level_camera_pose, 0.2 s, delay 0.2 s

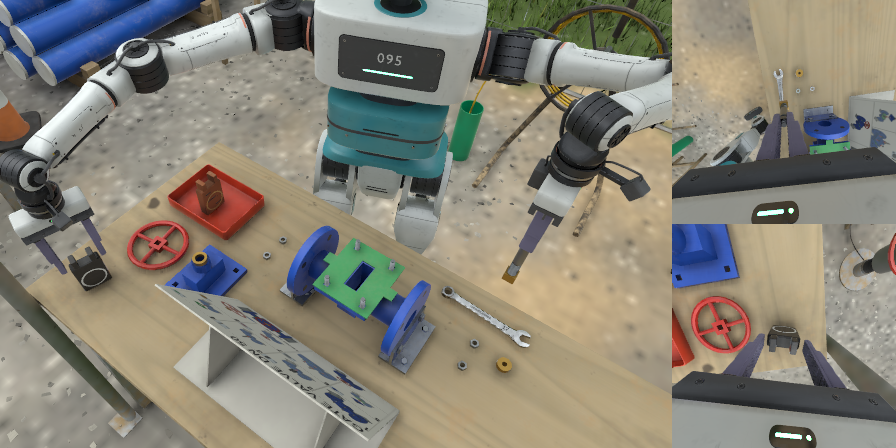R -519 865 594, 0 100 0, -79 0 -61, 72. L 352 659 503, 0 100 0, -58 0 -82, 11. Base. Camera 962, 2 78 63, 100 -3 0
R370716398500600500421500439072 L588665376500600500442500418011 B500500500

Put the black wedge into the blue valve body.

R370716399500600500421500439028 L588665376500600500442500418000
